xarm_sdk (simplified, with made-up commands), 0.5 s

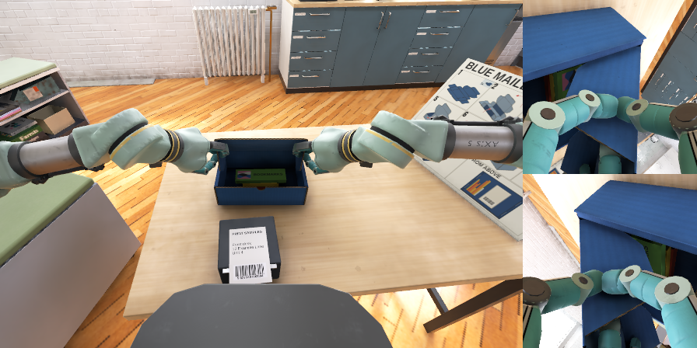R 551 -103 911, 63 42 -66, -71 64 -28, 3, tips 0 -12 144, 7 -3 141, -8 5 143. L 550 106 911, 63 -41 -66, 71 65 27, 4, tips 0 12 143, 8 4 141, -8 -4 143. Base. Head 0 44. Camera 108 0 1282, 71 0 -70, 0 -100 0
right.set_servo_cartesian([551.3, -102.8, 911.3, -157.0, 44.5, -115.4])
right.set_gripper_position(20)
right.move_thumb(0.0, -12.2, 144.0)
right.move_index(6.5, -3.5, 140.8)
right.move_middle(-8.3, 4.6, 143.4)
left.set_servo_cartesian([550.5, 106.3, 911.0, 157.5, 44.4, 116.1])
left.set_gripper_position(21)
left.move_thumb(0.0, 11.8, 143.4)
left.move_index(7.7, 3.9, 141.4)
left.move_middle(-7.7, -4.3, 143.3)
base.move(0.0, 0.0, 0.0)
head.move(0.1, 44.3)

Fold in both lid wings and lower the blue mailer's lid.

right.set_servo_cartesian([533.8, -100.8, 910.1, -157.5, 44.5, -115.2])
right.set_gripper_position(0)
right.move_thumb(0.0, -2.6, 139.2)
right.move_index(-5.5, 2.6, 136.9)
right.move_middle(4.7, -8.3, 132.4)
left.set_servo_cartesian([533.0, 104.2, 908.8, 158.0, 44.4, 116.0])
left.set_gripper_position(1)
left.move_thumb(0.0, 8.9, 142.7)
left.move_index(4.0, 4.0, 140.7)
left.move_middle(-3.8, -1.1, 141.5)
base.move(-0.1, 0.1, 0.0)
head.move(-0.1, 44.2)
